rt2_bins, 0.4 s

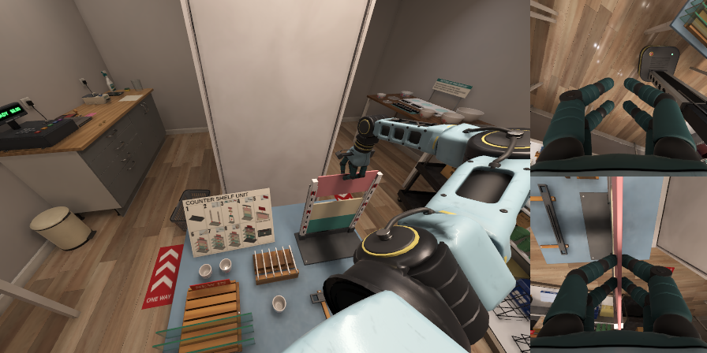R 320 -664 1173, 8 -4 -100, 86 -50 9, 0, tips 19 -7 130, 19 7 130, -19 7 130, -19 -7 130. L 204 499 1226, 0 0 -100, 0 -100 0, 12, tips 19 15 131, 19 -14 131, -19 -14 131, -19 14 131. Base. Head -40 40. Camera 116 -56 1627, 59 -49 -64, -64 -77 0

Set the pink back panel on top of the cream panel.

0 128 127 105 128 128 128 255 128 128 128 128 128 128 128 128 128 128 128 128 128 128 128 128 128 128 226 128 128 128 128 128 128 128 128 128 128 128 128 128 128 128 128 128
